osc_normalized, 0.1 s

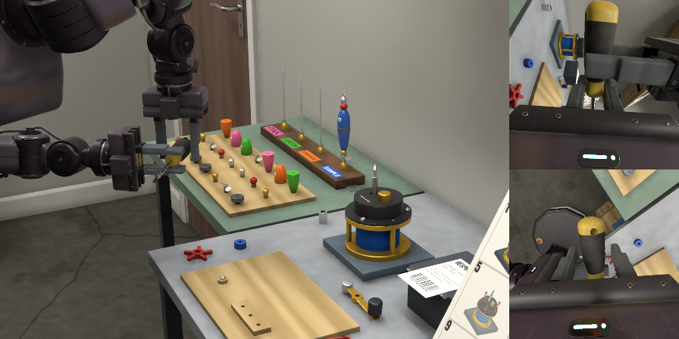R 364 -108 159, 0 0 -100, 51 -86 0, 50. L 332 -138 160, 51 -86 0, 0 0 100, 24. Base. Camera -629 -1207 693, 69 63 -36, 67 -75 -4

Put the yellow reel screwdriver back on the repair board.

[0.000, 0.000, 0.000, 0.000, 0.000, 0.000, 0.83, 0.000, 0.000, 0.000, 0.000, 0.000, 0.000, 0.99, 0.000, 0.000, 0.000]
